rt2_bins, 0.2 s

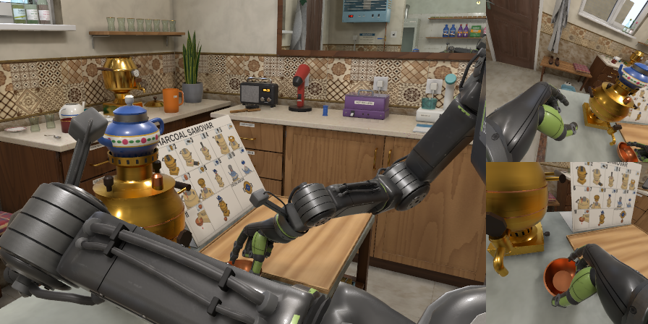R 503 -57 815, 34 30 -89, 65 -76 -1, 57, tips 15 -3 125, 15 93 126, 7 45 63, -10 43 56, -22 42 51. L 593 296 1034, 7 -81 -58, -100 -9 0, 24, tips 15 -20 124, 15 -74 125, 7 -44 74, -10 -40 66, -22 -39 59. Base. Camera 250 688 1279, 30 -91 -28, -95 -32 0

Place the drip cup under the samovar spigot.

0 143 162 127 127 129 132 145 128 128 128 128 128 128 128 128 128 128 128 128 128 128 128 128 128 128 128 128 128 190 128 128 128 128 128 128 128 128 128 128 128 128 128 128 128 128 128 128
